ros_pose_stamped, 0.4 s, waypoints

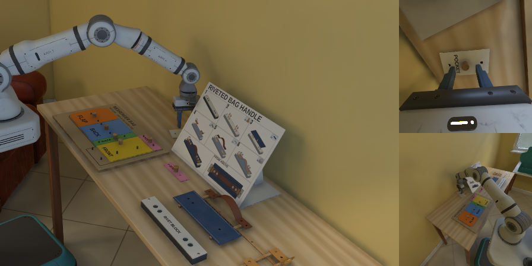R 665 -360 45, 0 0 -100, -89 45 0, 44. Camera -551 -1620 955, 63 61 -47, 73 -68 9
pose: {position: {x: 0.6654, y: -0.3603, z: 0.0447}, orientation: {x: -0.524, y: 0.852, z: -0.001, w: 0.001}}
gripper: {position: 0.0444}

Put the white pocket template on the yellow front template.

pose: {position: {x: 0.6657, y: -0.3616, z: 0.0207}, orientation: {x: -0.524, y: 0.852, z: -0.001, w: 0.002}}
gripper: {position: 0.0044}
